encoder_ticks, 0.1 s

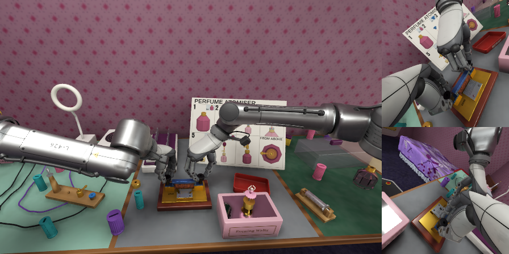R joints 90 54 -78 102 124 -57 -45, 598 -59 890, 1 0 -100, -22 98 0, 18, tips 16 33 134, 26 67 135, 7 67 135, -12 46 60. L joints 97 58 -96 127 55 -54 78, 598 57 891, -1 0 -100, -89 46 1, 17, tips 16 -33 134, 26 -67 135, 7 -66 135, -11 -47 60. Torso joints 570. Base. Camera 147 -4 1299, 89 -4 -44, -5 -100 0
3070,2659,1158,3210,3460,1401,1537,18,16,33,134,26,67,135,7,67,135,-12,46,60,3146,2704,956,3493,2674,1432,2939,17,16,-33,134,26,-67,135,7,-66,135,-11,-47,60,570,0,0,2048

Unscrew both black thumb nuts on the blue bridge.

3045,2564,1232,3064,3531,1150,1231,3,16,45,131,24,61,133,7,61,133,-11,46,60,3161,2627,971,3501,2679,1184,3259,3,16,-46,130,24,-60,133,6,-61,132,-11,-46,61,570,0,0,2048
